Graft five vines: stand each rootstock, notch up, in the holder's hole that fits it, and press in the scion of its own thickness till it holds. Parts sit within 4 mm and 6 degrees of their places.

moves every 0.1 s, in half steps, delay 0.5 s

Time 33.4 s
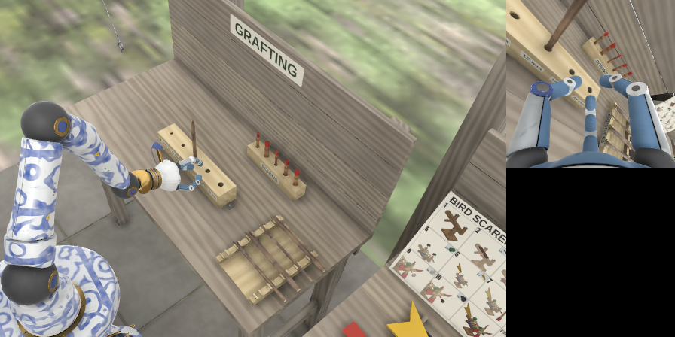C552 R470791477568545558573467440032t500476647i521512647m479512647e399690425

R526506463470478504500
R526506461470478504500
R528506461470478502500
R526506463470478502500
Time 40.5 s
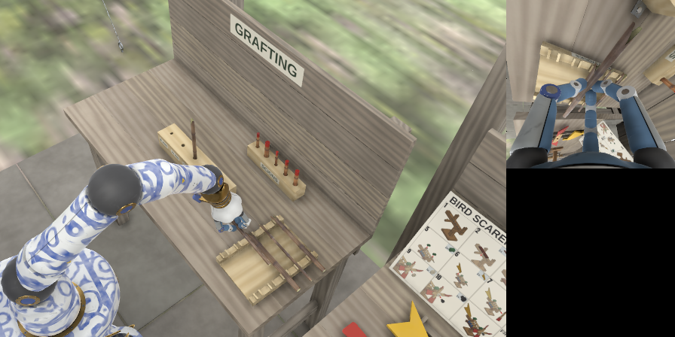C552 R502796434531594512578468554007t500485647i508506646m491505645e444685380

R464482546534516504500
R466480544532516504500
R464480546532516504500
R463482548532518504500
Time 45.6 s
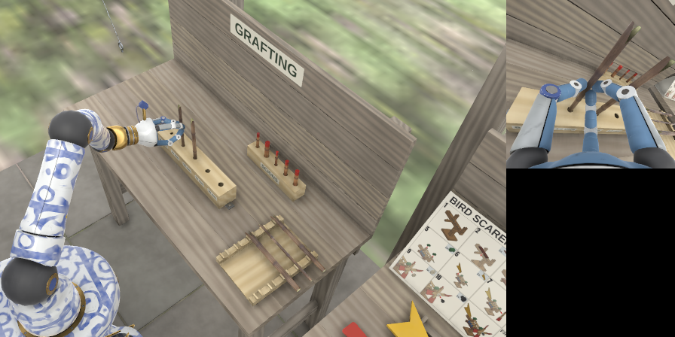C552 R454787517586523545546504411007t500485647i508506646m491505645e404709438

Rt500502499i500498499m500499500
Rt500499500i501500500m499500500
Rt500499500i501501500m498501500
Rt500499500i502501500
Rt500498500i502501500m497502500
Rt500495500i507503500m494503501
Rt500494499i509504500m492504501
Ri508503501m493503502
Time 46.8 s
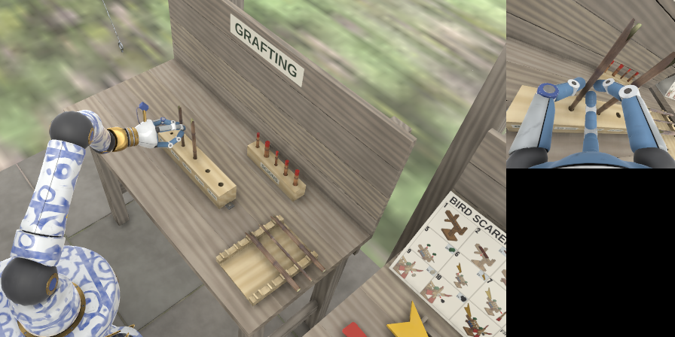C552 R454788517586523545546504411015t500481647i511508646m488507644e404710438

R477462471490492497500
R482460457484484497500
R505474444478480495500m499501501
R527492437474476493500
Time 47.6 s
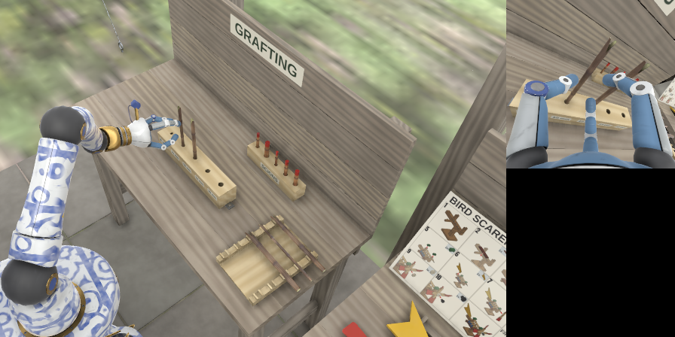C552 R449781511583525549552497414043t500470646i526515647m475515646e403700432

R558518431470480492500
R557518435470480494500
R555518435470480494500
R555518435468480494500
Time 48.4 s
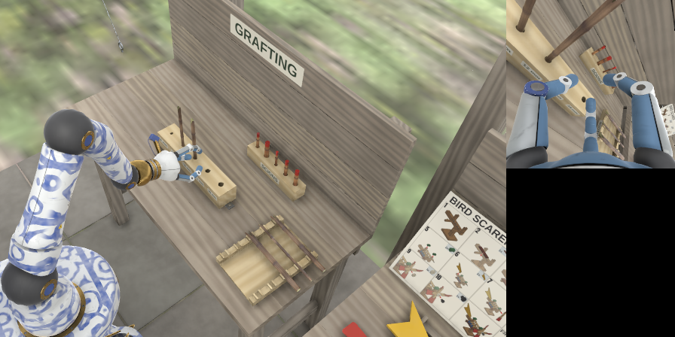C552 R470786482567542561574459447044t500470646i526515647m474515647e415685414

R553516441468482496500
R551516441468482496500
R551516441466482498500
R551514443466484500500
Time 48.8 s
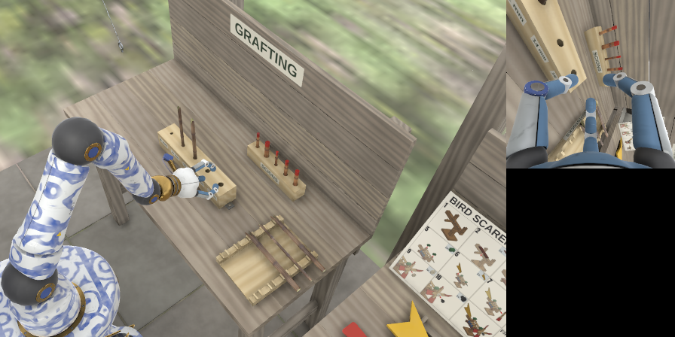C552 R482790467560554559578445471044t500470646i526515647m474515647e422682406

R549514442466484502500
R549516442466484502500
R549516444466484502500
R549514446466486502500
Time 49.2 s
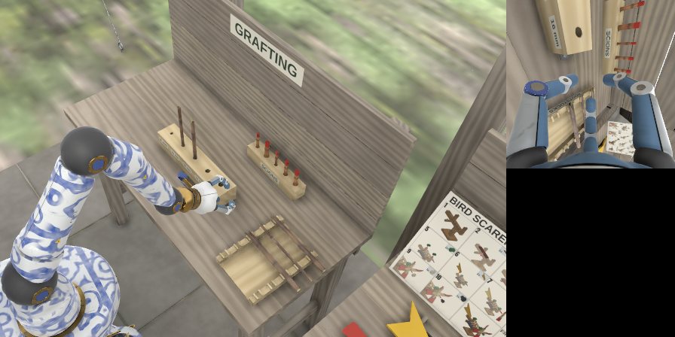C552 R494794454554566552579438497044t500470646i526515647m474515647e428682399

R549516448466486504500
R547518450468486506500
R544522456468486506500
R540526466472488505500
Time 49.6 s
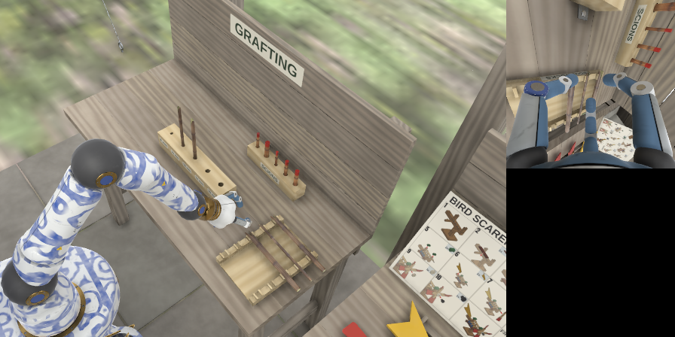C552 R505798440548579539578441523044t500470646i526515647m474515647e435683391

R529528481482494503500
R518526493
R508516498
R504506500
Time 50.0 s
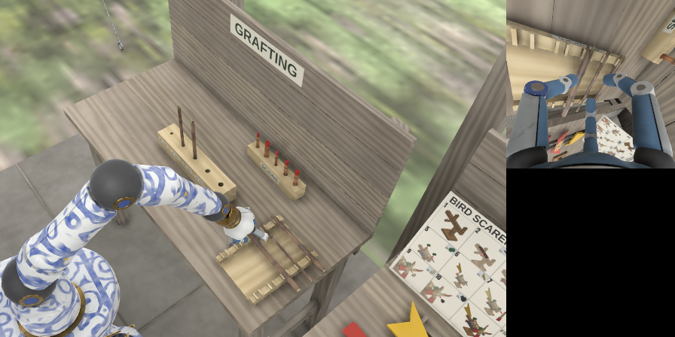C552 R515802427541588522575453546044t500470646i526515647m474515647e445687382

hold
hold
hold
hold
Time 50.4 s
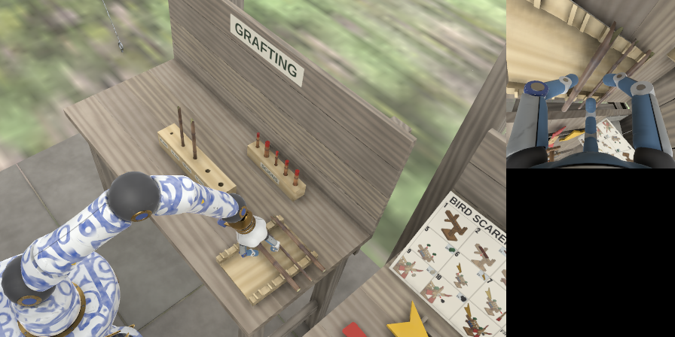C552 R522808422538592511574463556044t500470646i526515647m474515647e451694382

hold
R504512502500498500500
R508524504500498498500
R510528505500498498500
R510526503
R510520503
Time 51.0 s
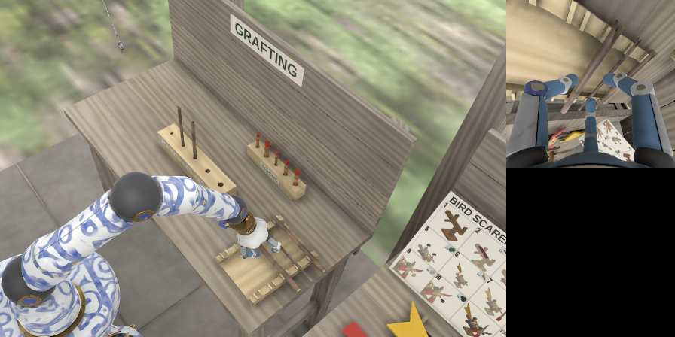C552 R523809422538592511574462556044t500470646i526515647m474515647e452694382

R506514502
R502508500
hold
hold
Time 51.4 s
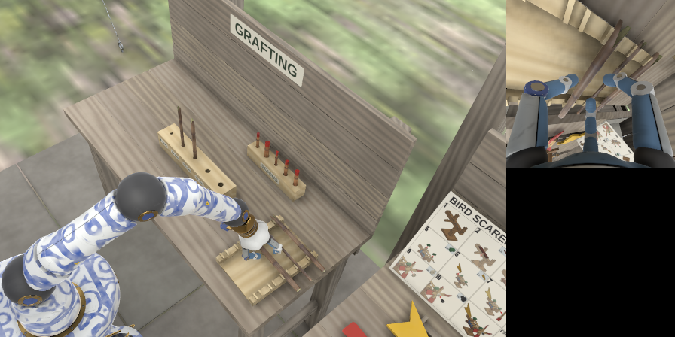C552 R524814423539592512573462557044t500470646i526515647m474515647e454697384

Rt500503500i497498500m503498500
Rt500505500i495497500m505497500
hold
Rt500505500i495497500m505497500
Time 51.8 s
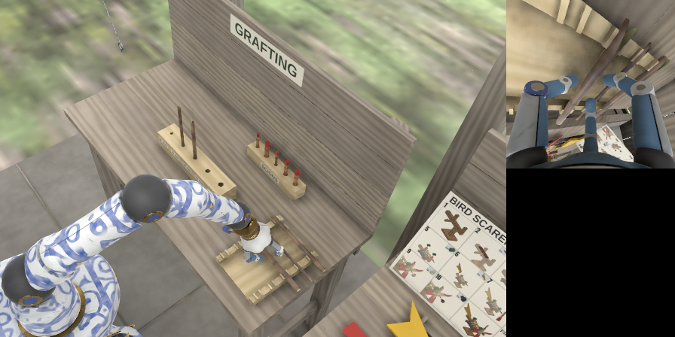C552 R526817423539591512573462557044t500470646i526515647m474515647e455700386

Rt500505500i495497500m505497500
Rt500505500i495497500m505497500
Rt500505500i495497500m505497500
Rt500499500i495497500m505497500
Rt500499500i495497500m505497500
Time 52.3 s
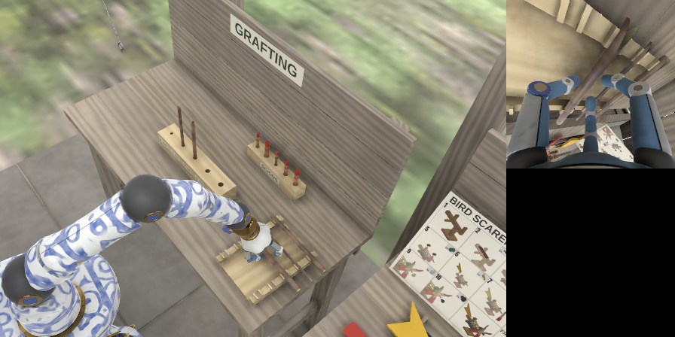C552 R526817423539591512573462557036t500474646i522513647m478513647e455700386

Ri495497500m505497500
Ri495497500m505497500
Ri495497499m506496499
Rt500502499i498499499m502499499
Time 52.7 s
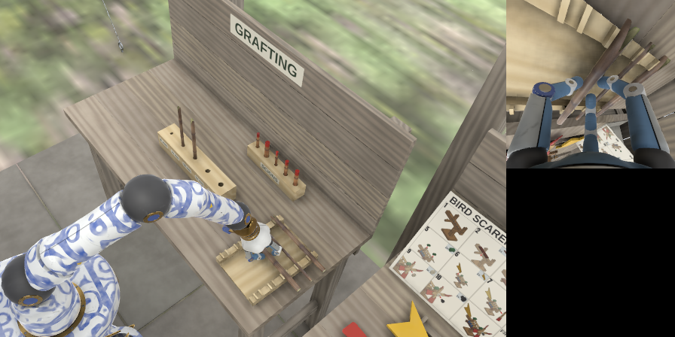C552 R525817423539591512573462557025t500479647i517510647m483510647e455700386

Rt500506498i495497497m505497497
Rt500510496i492494494m508494494
Rt500512495i489492493m510492493
R500498500i492492494
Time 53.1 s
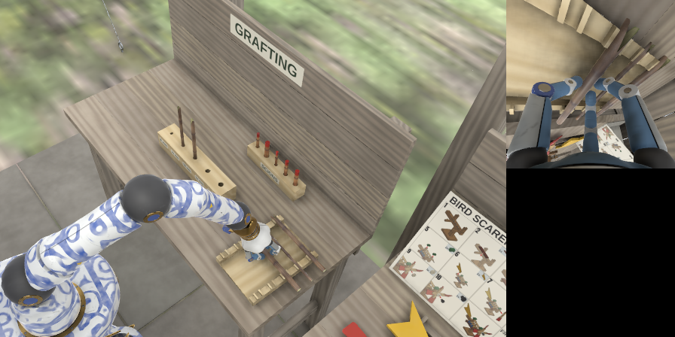C552 R526817423539591512573462557018t500477647i512507647m488507647e455700386

R500492500i494493496m506493496
R500482500e499492486
R500472500i495492496
R500466500
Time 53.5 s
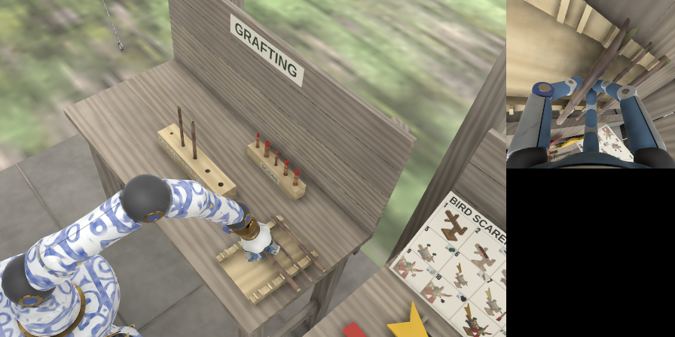C552 R526817423539591512573462557012t500478647i508506646m493506646e455700386

R500476500m505492496
hold
hold
hold
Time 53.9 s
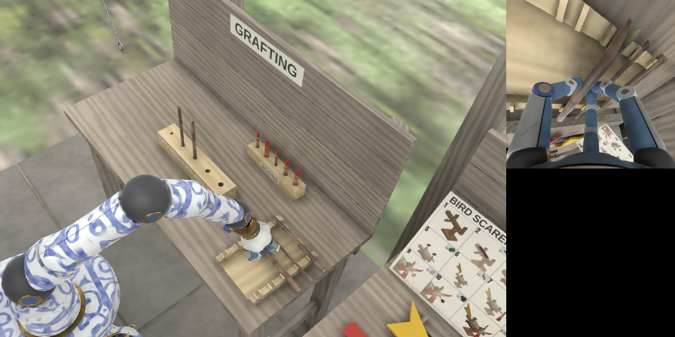C552 R526815423539591512573462557010t500478647i507505645m494505645e455699384

R496476504
R491452512504504500500t500512495i496492496m504492496
R485448521514510501500
R481458527524516499500
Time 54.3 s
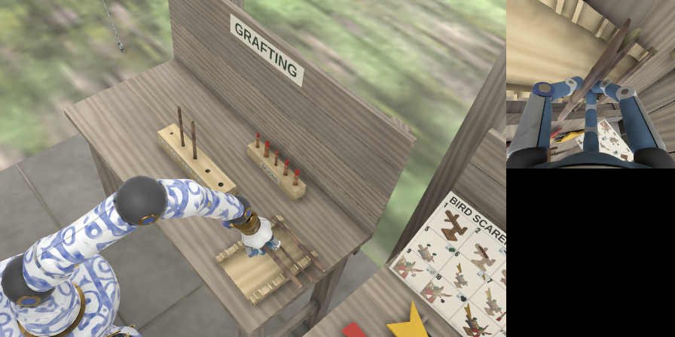C552 R526810423539591512573462557010t500478647i507505645m494505645e454697382

R478468529528518499500i497491497
R476472529530520500500
R479474527532522502500m503492497
R478476529532520502500
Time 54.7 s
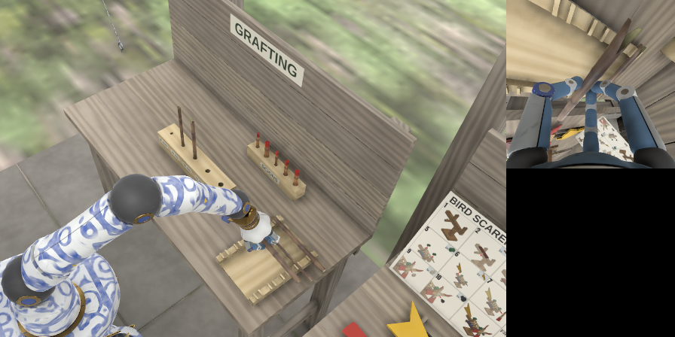C552 R524804425539591514574460554010t500478647i507505645m494505645e452694381

R478478529530520500500
R476478529530520500500
R476478529532520500500
R478478529530520500500
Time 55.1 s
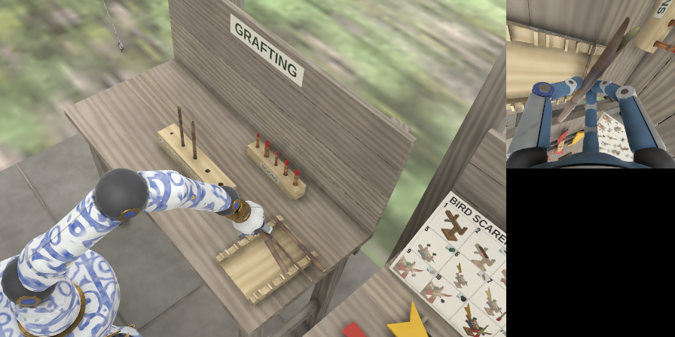C552 R519797432542586527580450533010t500478647i507505645m494505645e446688379

R476478529530522500500
R476478529530522500500t500513494i498492497m502492497
R478478529530520500500
R478478531530520500500
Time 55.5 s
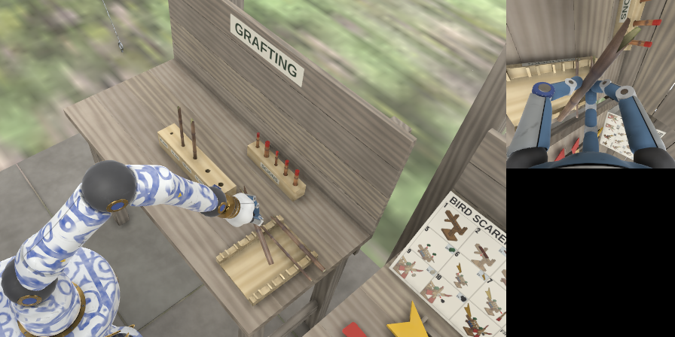C552 R515791439548578540583445507010t500478647i507505645m494504645e441684380

R476478531530520500500
R476478531530520500500
R476478529532520500500
R478478531532520500500e487500525
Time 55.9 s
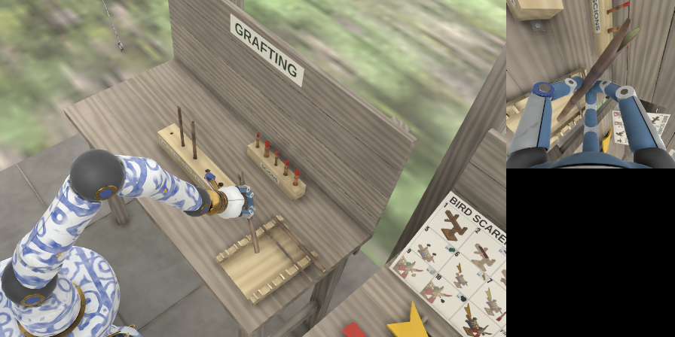C552 R510786446555567549582447480010t500478647i507505645m493504645e436681384

R478478531530520500500e487502527
R476480531530522500500
R476478531530522500500
R476478533530520500500
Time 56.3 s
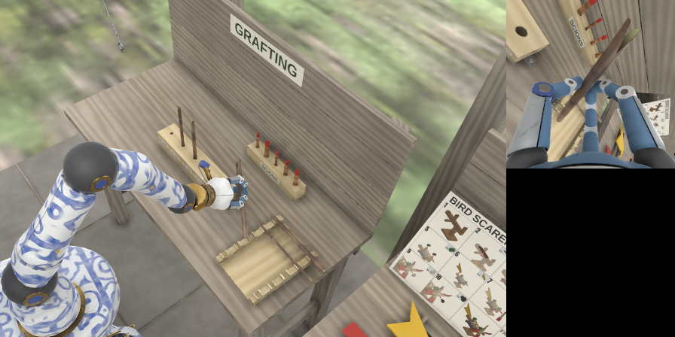C552 R505781453564555554577454456010t500478647i507505645m493504645e432679388

R476478531530520498500
R478480531530520498500
R476478533530520500500
R476478535530520500500
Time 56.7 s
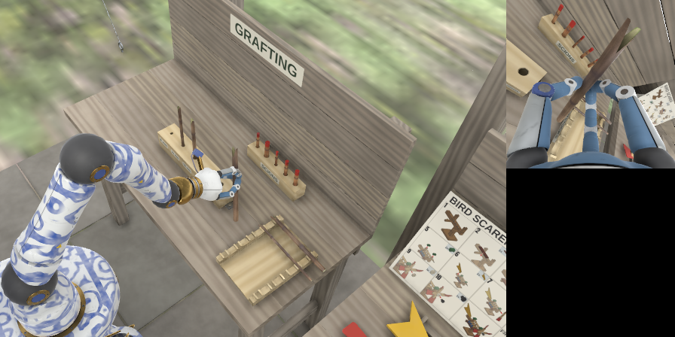C552 R500776460573541555568468434010t500478647i507505645m493504645e429680393

R472480541526518499500
R472486543518514499500
R478504529510508499500
R489518513
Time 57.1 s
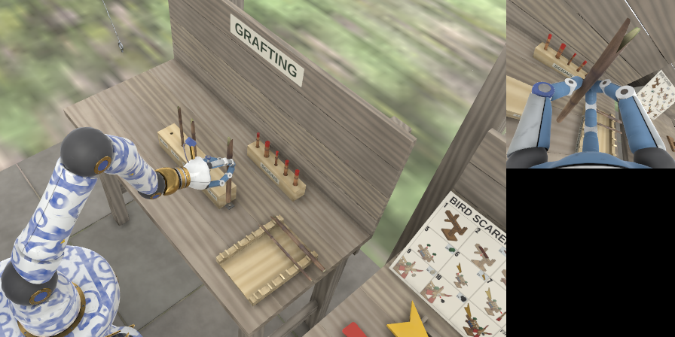C552 R495771467581528551557485419010t500478647i507505645m493504645e428681399

R498516504
hold
hold
R500500500
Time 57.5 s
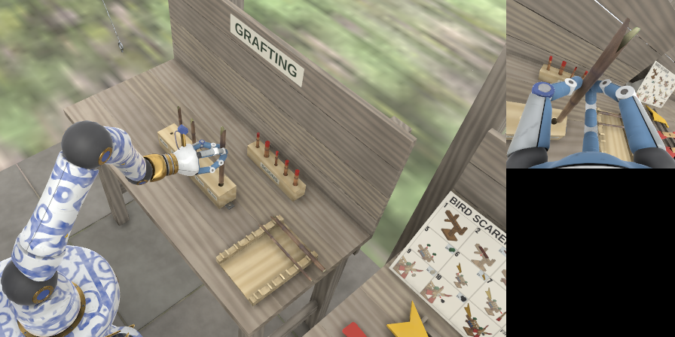C552 R489767475587520545546499411010t500478647i507505645m493504645e426684406

hold
hold
R500498500
hold
hold
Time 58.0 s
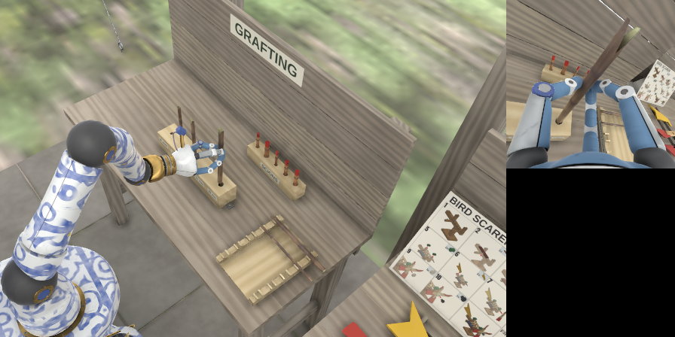C552 R489770476587519545546500411010t500478647i507505645m493504645e427687409

hold
R498506498502500498500
R498510496502500494500
R500512498
R500512500
R500512500
R500516500
R500526500
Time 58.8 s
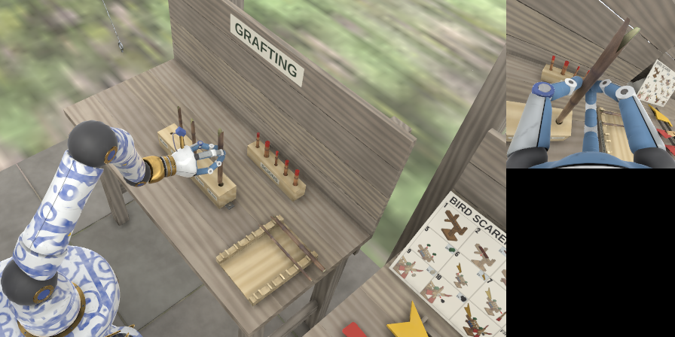C552 R488771476587518545546500411010t500478647i507505645m493504645e427688409

R500536498
R500540498
R500540500
R500536500
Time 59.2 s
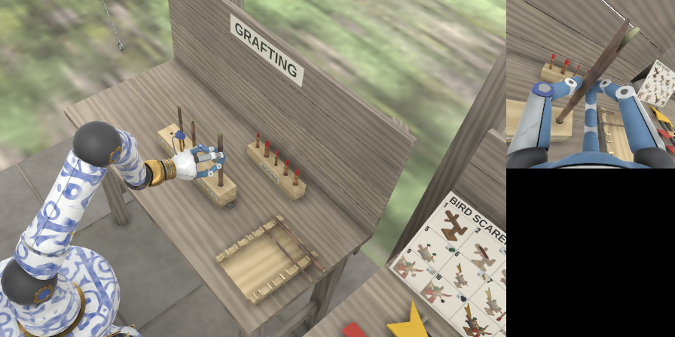C552 R488773476588517545546499411010t500478647i507505645m493504645e428690412

R500528500
R500520500
R500512500
hold
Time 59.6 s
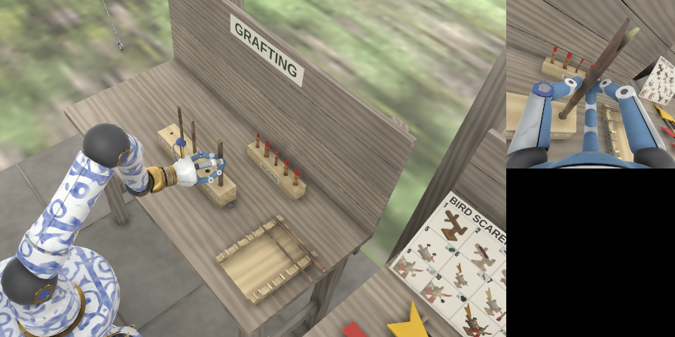C552 R489782476588517545546499411010t500478647i507505645m493504645e431696415

hold
hold
hold
R500500500t500510496i498495498m502495498
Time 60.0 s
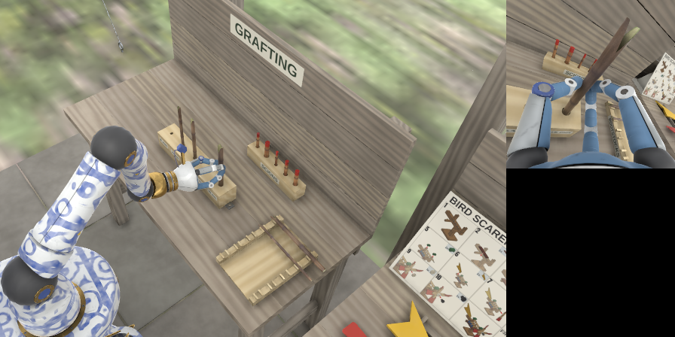C552 R489787476588517545546499411010t500478647i507505645m493504645e433701419

Rt500503498i499498499m501498499
Rt500499500i501500500m499500500
Rt500499500i501500500m499500500
Rt500499500i502501500m498501500
Rt500498500i503501500m497501500
Rt500495499i508504500m492504500
Rt500490500i515508501m484508501
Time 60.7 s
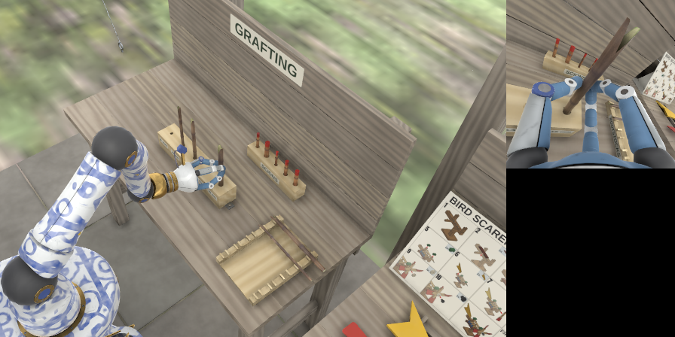C552 R489788476588517545546499411010t500477647i507505645m493505645e434702419

Rt500493500
Rt500498500
R496500498t500502500i505503501
R482498491t500504500m498501500
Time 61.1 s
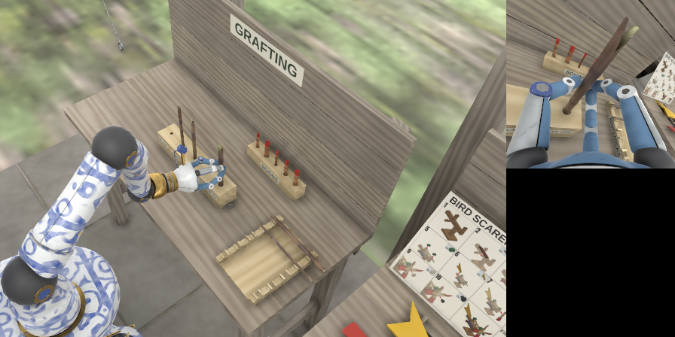C552 R489788476588517545546499411015t500475647i509506645m492506645e434702419

R473496481500498500500i498499500m502499500
R478500465494494502500t500505500i495497500m504498500
R492506454484490501500t500505500
R510508456476484501500t500505500m503498500
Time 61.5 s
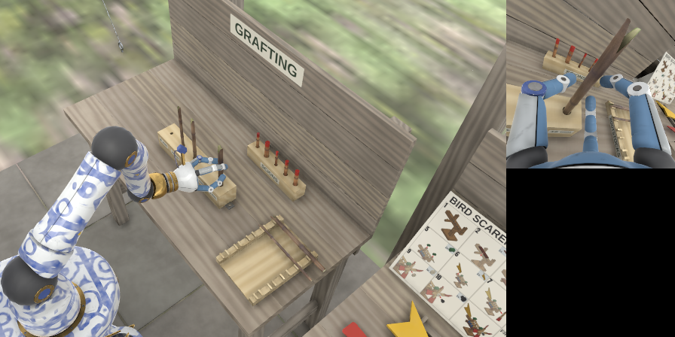C552 R489788476588517545546499411041t500467647i522513646m477513646e434702419

R524510465472482503500t500501500m501500500
R528508471470480502500t500504499i494497498m505497499
R529506473470478502500t500502500i500499500m501500500
R531508474470480504500t500504499i496498499m503498499
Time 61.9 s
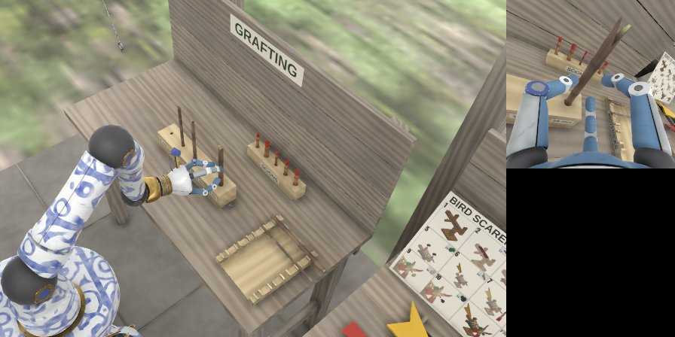C552 R484788472587518547548498412038t500471647i522513647m477513646e433699418

R531508476470480504500t500501501i502501501m499501501
R529508477470478502500
R529506477470478502500
R531506478470478502500
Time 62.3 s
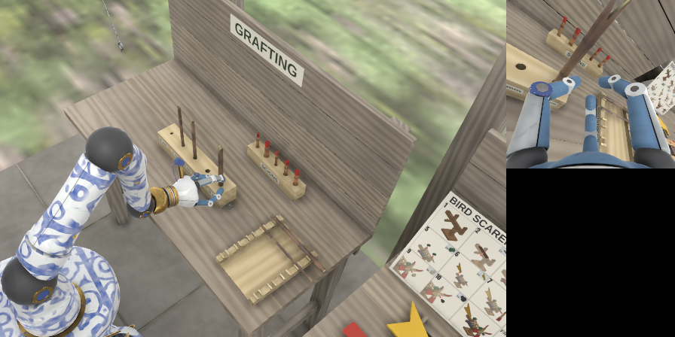C552 R488790464580529553559481422030t500475647i518511647m481511646e434693411

R531508478470480502500
R531508478470480502500
R529506479472478505500
R529508477470478504500
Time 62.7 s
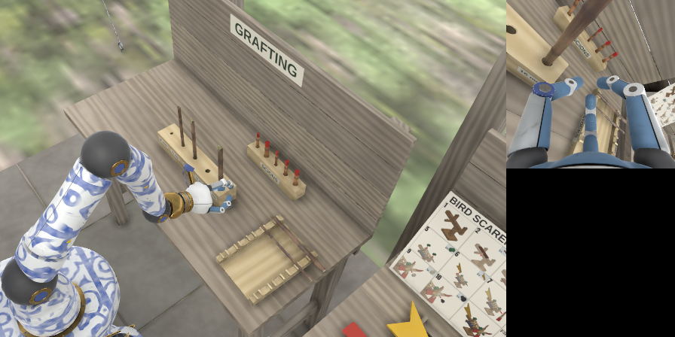C552 R494792458570544557571466439026t500478647i517510646m482511646e435688403

R531508478470480502500
R531508480470480502500
R529508477470478502500
R529508477470478502500
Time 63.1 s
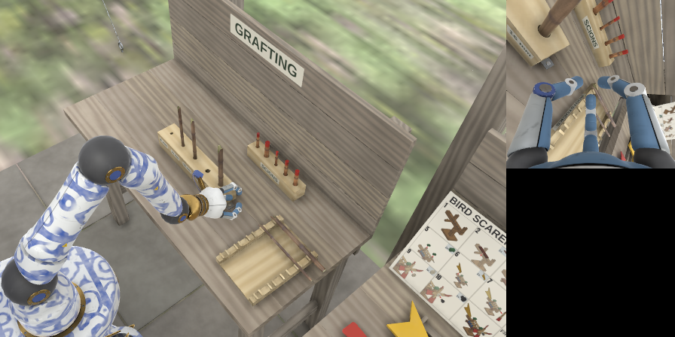C552 R501795453560558555580455460027t500478647i518511647m481511647e435685397

R531508480470480502500
R531508480470480502500
R531508480472478503500
R531506480472478503500
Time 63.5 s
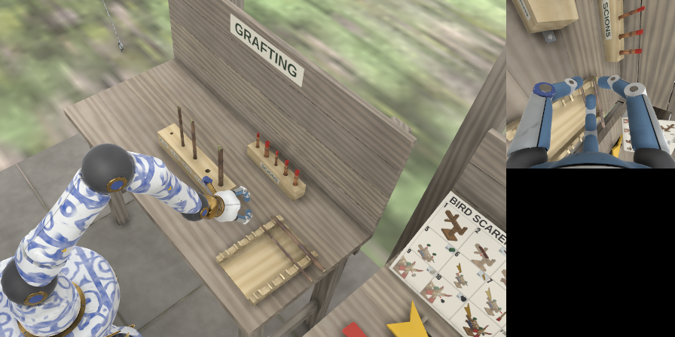C552 R508797448550571549585450485027t500478647i518511647m481511647e439685391

R529506479470480502500
R529510479470480502500
R529510479470478502500
R531512480470478502500
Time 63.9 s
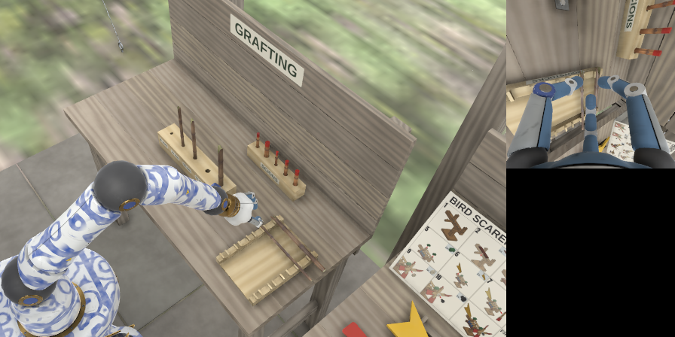C552 R514799443542583538587451511027t500478647i518511647m481511647e446688382

R531514482472480501500
R533520480476484501500
R535526478480488501500
R529530485490494499500
